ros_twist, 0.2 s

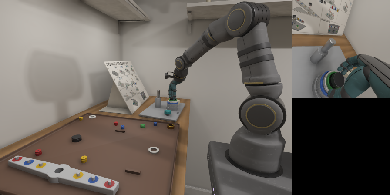R 351 -362 85, 0 1 -100, 37 -93 -1, 45, tips 12 11 104, 20 68 105, 6 68 105. Base. Camera 260 514 283, 26 -94 -23, -96 -27 3

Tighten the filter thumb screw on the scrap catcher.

twist: {linear: {x: 0.000, y: 0.000, z: 0.000}, angular: {x: 0.01, y: 0.02, z: 1.39}}
gripper: {position: 0.045}
thumb: {thumb_x: 0.000, thumb_y: 0.000, thumb_z: 0.000}
index: {index_x: 0.000, index_y: 0.000, index_z: 0.000}
middle: {middle_x: 0.000, middle_y: 0.000, middle_z: 0.000}
cmd_vel: {linear: {x: 0.000, y: 0.000}, angular: {z: 0.00}}
